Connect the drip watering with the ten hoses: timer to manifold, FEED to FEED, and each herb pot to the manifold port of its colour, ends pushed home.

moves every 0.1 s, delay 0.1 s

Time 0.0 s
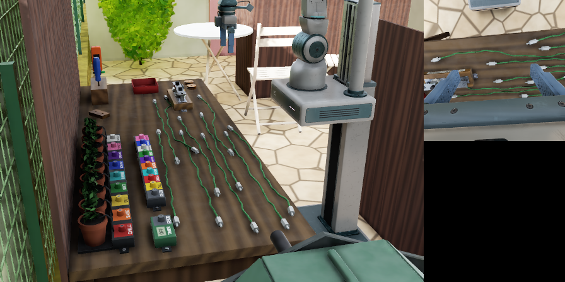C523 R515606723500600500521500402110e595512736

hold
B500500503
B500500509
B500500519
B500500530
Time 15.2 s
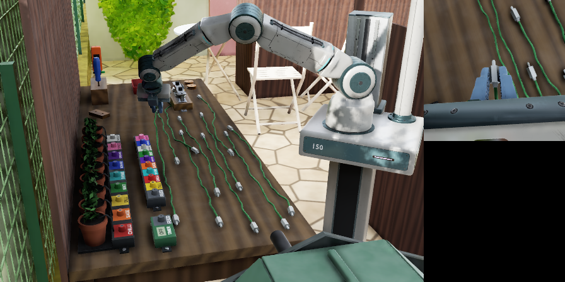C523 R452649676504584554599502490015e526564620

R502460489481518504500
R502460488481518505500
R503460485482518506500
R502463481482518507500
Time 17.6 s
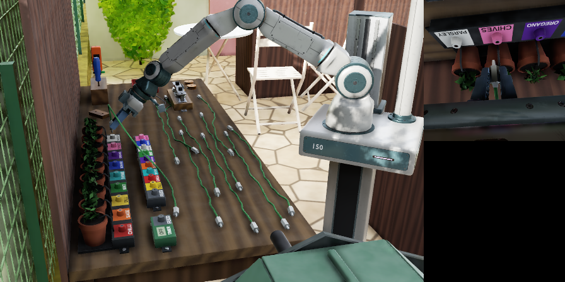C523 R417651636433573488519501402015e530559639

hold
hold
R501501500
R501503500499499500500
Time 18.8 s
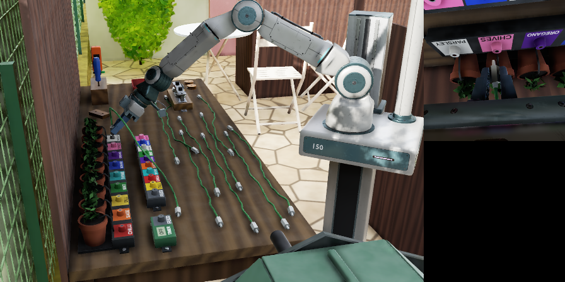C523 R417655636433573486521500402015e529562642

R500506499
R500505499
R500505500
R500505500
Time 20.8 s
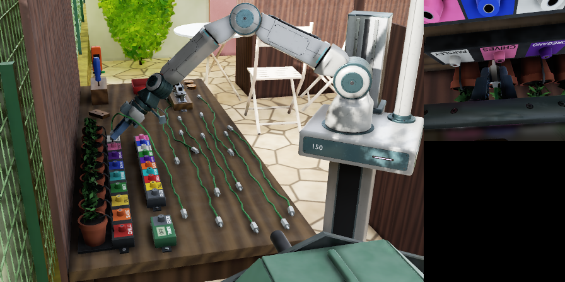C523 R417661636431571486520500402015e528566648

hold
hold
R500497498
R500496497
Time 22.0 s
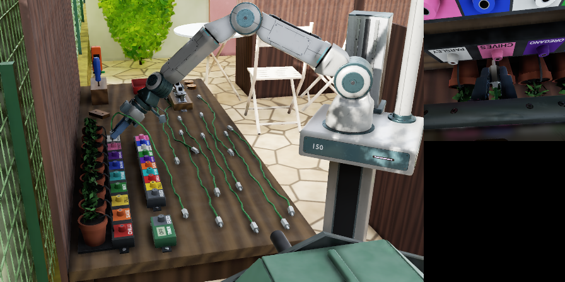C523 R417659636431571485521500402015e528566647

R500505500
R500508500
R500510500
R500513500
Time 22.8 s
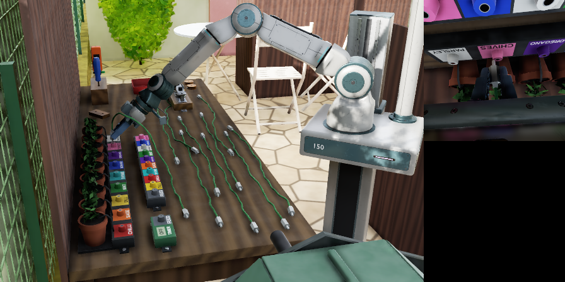C523 R417659636429569485521500402015e528567650

R498503500500500499500
R498503500500500498500
hold
R501500498
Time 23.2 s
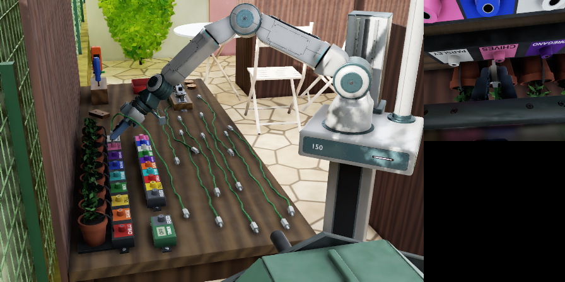C523 R416661636430569485521500402015e529567650

hold
hold
R502500499500500499500
R502502498500500498500
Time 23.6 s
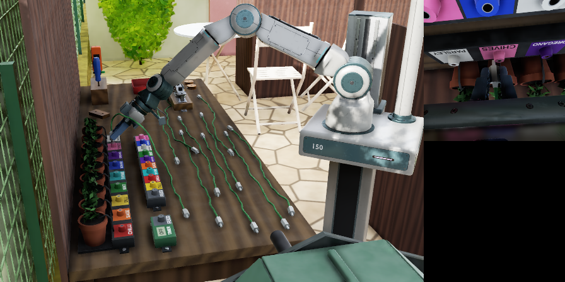C523 R416660636429569485521500402015e528567649

R502504498
R502506498
R502508498
R502508497
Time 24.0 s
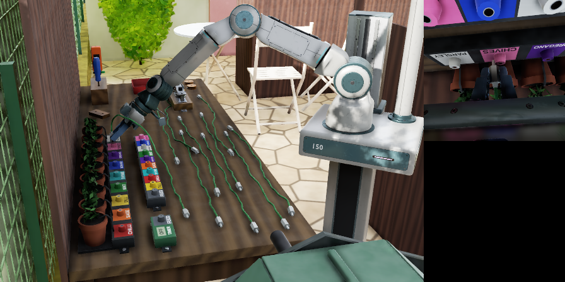C523 R416662636430570486520501402015e528568648

R502507497
R502509497
R502511497
R502514497
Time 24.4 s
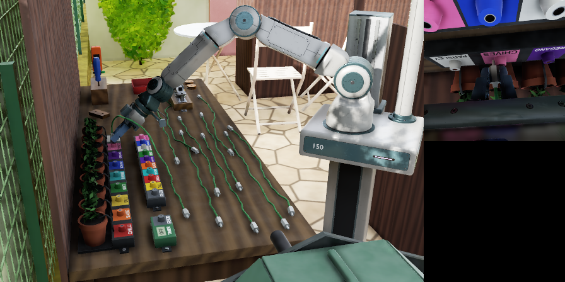C523 R416662637429569486520501402015e527569649

R501516497
R501515497
R501513497
hold
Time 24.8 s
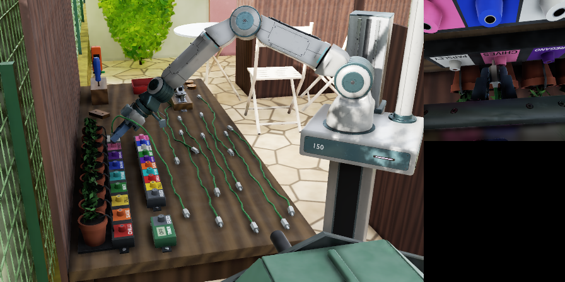C523 R416662637429569486520501402015e528570651

hold
R501508497
R502504497500499497500
R502499496500499496500
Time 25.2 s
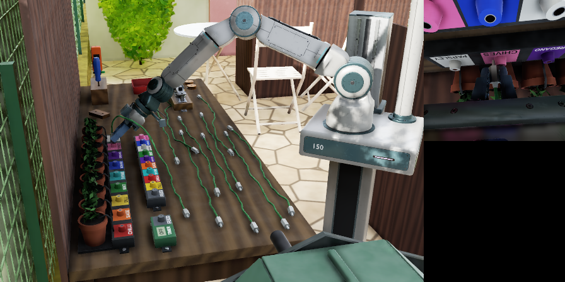C523 R416662637430570486520501402015e528569650

R502495495500499496500
R503491493500499497500
R503489491500499497500
R503491490
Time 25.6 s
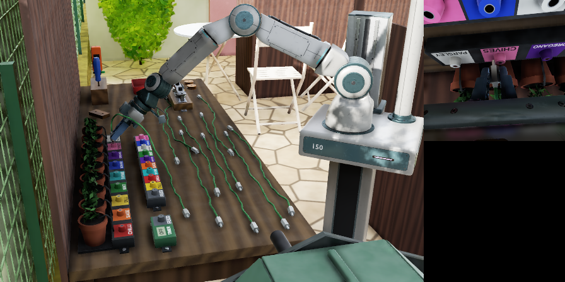C523 R417660636433573487521501402015e527566644

R503494489499499498500
R501497498
hold
hold
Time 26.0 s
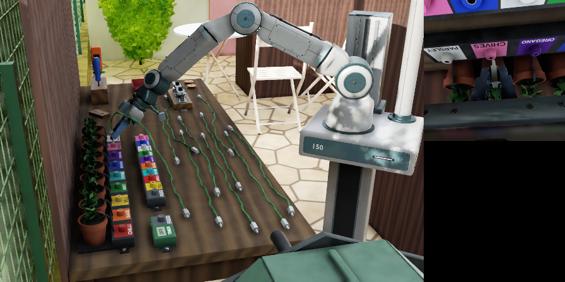C523 R417658633435574486522500402015e528564640

R500499501
hold
hold
R500500501
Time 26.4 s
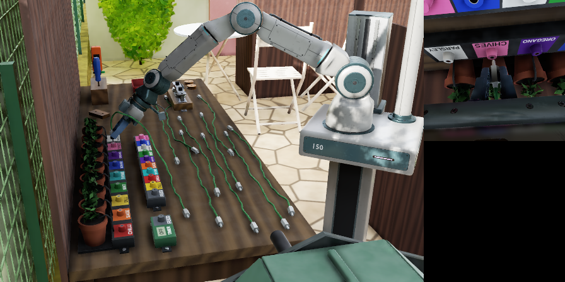C523 R417658633435574486522500402015e528564640

R500500500
hold
hold
R500501500
R500503500501501501500
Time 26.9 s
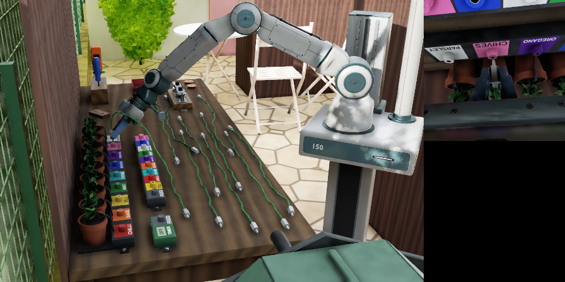C523 R417658634435574486521500402015e528564640

R499505500501501502500
R500505500
R500506501
R500506500
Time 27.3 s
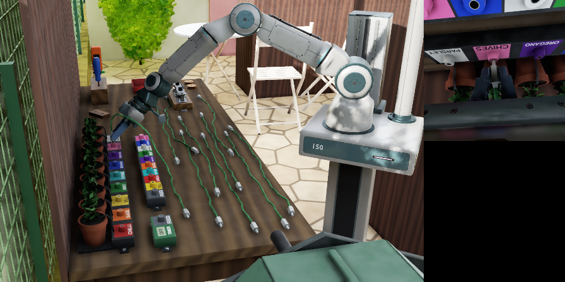C523 R417660634433573487521501402015e527565641

R500508500
R500511500
R500513500
R500516500
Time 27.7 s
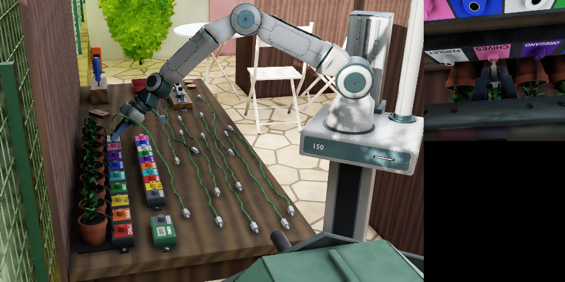C523 R417660634432572487520502402015e527565642

R500518500
R500521500
R499518499
R499520499
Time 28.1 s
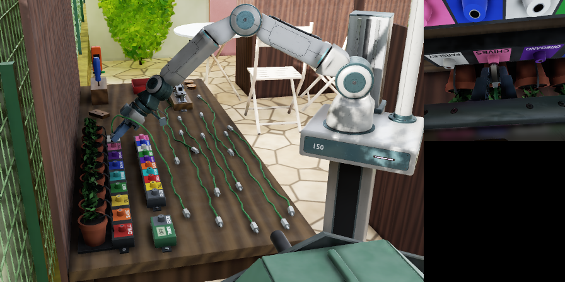C523 R417661634431572487520502402015e527566644

R499522499
R499524499
R499526499
R499528499
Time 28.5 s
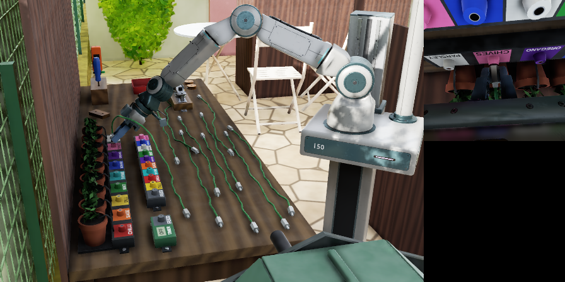C523 R417662634431571487520502402015e527567645

R499528499
R498504500500500498500
R498504499
hold
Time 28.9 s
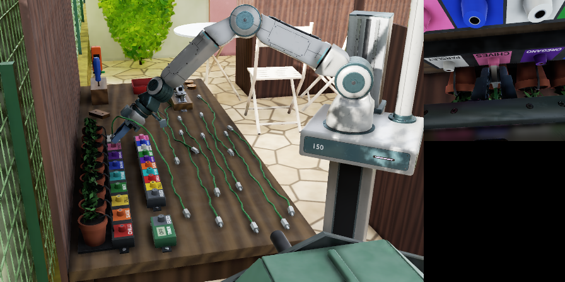C523 R417662634431572487520501402015e527567646

hold
hold
hold
R499502499500500498500
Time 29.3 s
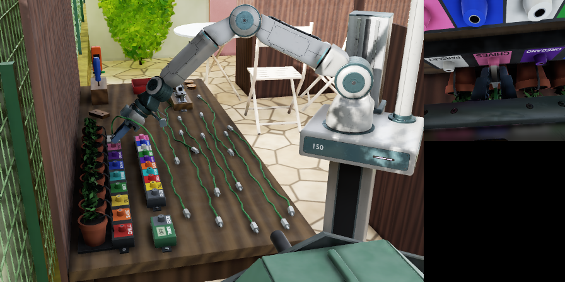C523 R417662634432572487520501402015e527567645

R500500499
hold
hold
R500500499501500499514
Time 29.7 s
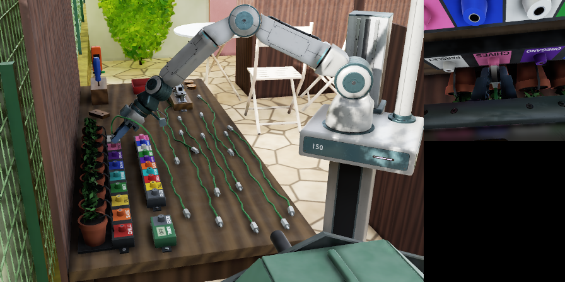C523 R417662634432573487520501402015e527567644

hold
hold
hold
R504495502
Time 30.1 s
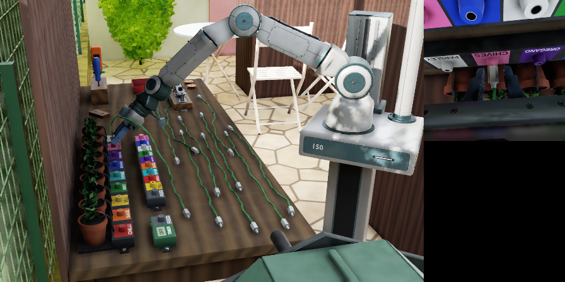C523 R417662633433573487520501402029e527566642

R512486502
R521479502500501498500
R526476499501504496500
R528479492501508491500
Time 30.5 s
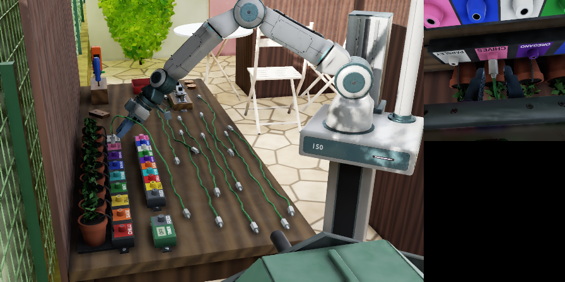C523 R423656634434574488519501402029e530560642

R529485486501512487500
R528488481502515484500e512485422
R528491477501518483500e511496424
R528494473500519482500
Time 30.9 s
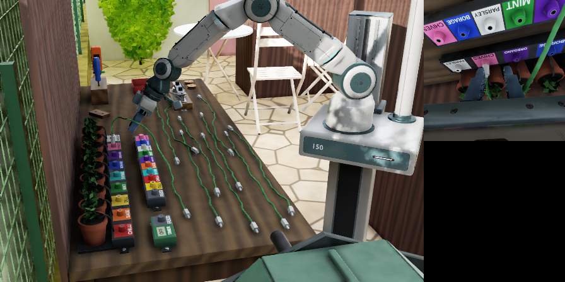C523 R435649628448586500501500400029e536549618

R528497469499518482500
R528499468498518482500
R527501467497518482500
R526502466495518482500
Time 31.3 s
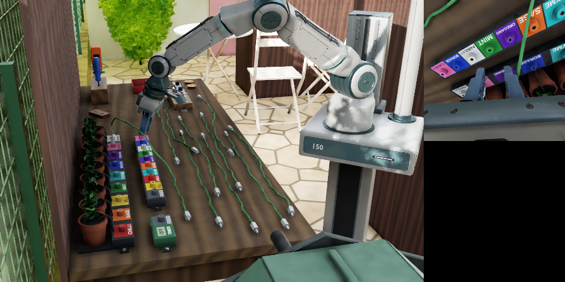C523 R447648614473596507474500403029e540551595

R526502466494518483500
R525502466493518483500
R525503464491517484500
R524504463490517485500
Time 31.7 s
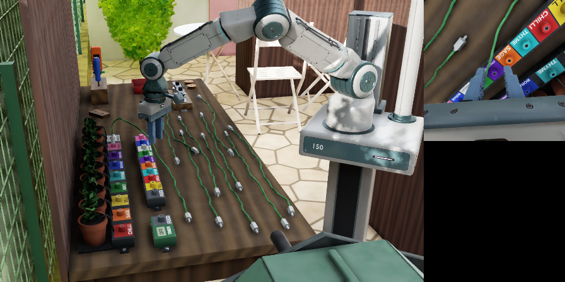C523 R458649600499600501450501414029e539556588

R523504463489518485500
R522504462488518486500
R521504462488518487500
R520504462487518488500
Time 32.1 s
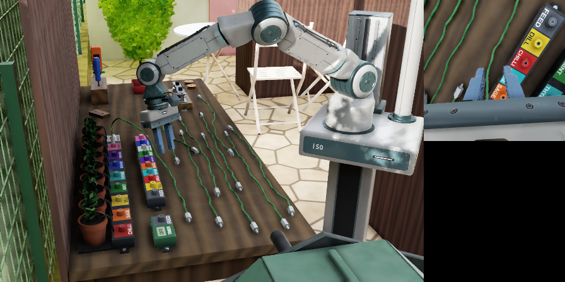C523 R467651583517597483429500430029e538558588

R519505461486518489500
R518506461485517490500
R516507461484517491500e500500500
R514509462484518492500
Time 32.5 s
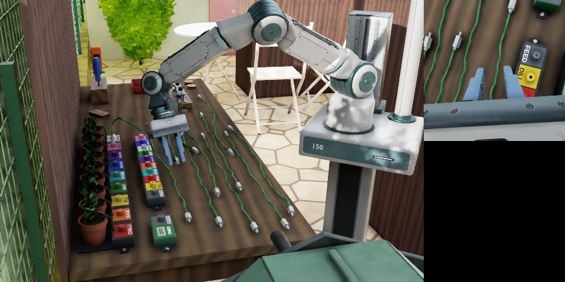C523 R475653566524587457413500451029e537558588

R511511463484518493500
R507512467485515495500
R503513474489511497500
R501511482494507498500
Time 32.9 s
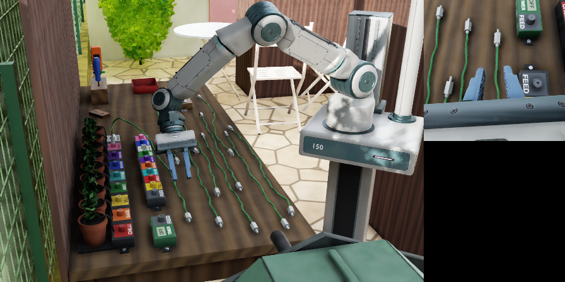C523 R479658551518573434404500473029e537559589

R500506491497503499500
hold
hold
hold
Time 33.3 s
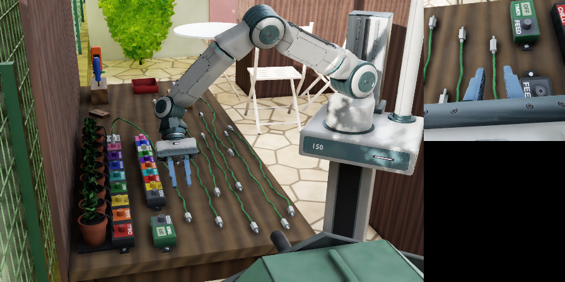C523 R479661548516570430403500477029e535561589

hold
hold
R500500499
hold
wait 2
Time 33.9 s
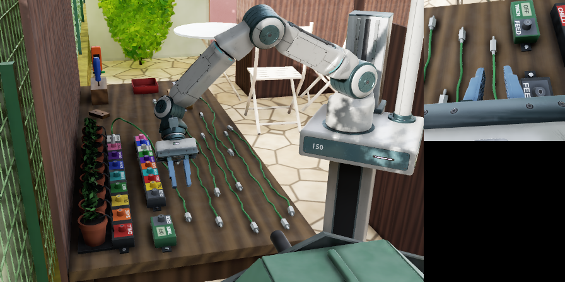C523 R479660548516570430403500477029e535561589

R504504487500501501500
R507509473501502501500
R509514464501503500500
R509516465501503500500
